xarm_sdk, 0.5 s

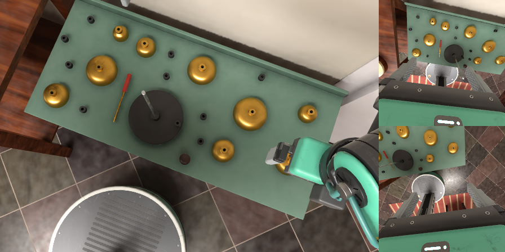R 482 -328 549, 0 0 -100, 0 -100 0, 110. L 671 121 479, 0 0 -100, 0 -100 0, 110. Base. Camera 409 -158 1081, 14 5 -99, 35 -94 1
right.set_servo_cartesian([481.8, -327.8, 548.9, -180.0, 0.1, 0.0])
right.set_gripper_position(850)
left.set_servo_cartesian([670.8, 121.1, 479.0, -179.9, 0.1, 0.0])
left.set_gripper_position(850)
base.move(0.0, 0.0, 0.0)

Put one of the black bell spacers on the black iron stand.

right.set_servo_cartesian([482.4, -329.0, 548.5, -180.0, 0.1, 0.0])
left.set_servo_cartesian([671.4, 120.0, 478.9, -180.0, 0.1, 0.0])
base.move(18.4, -126.3, 12.0)
